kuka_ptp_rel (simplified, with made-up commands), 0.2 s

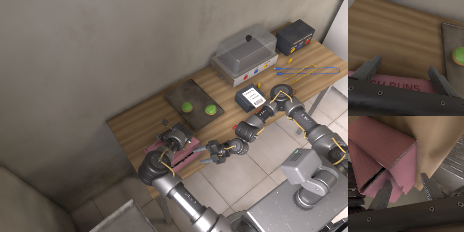R joints 82 18 -102 120 -25 -49 44, 493 81 68, 52 67 -53, -65 -9 -76, 62. L joints 104 16 -120 92 -50 -31 -17, 702 133 76, 71 -2 -70, -2 -100 0, 100. Torso joints 653. Base. Camera 28 462 1362, 47 -27 -84, -56 -82 -6

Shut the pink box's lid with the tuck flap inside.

R: GRIP(62.5)
L: PTP_REL {A1 -0.07, A2 0.00, A3 -0.03, A4 -0.11, A5 0.11, A6 0.01, A7 -0.12}
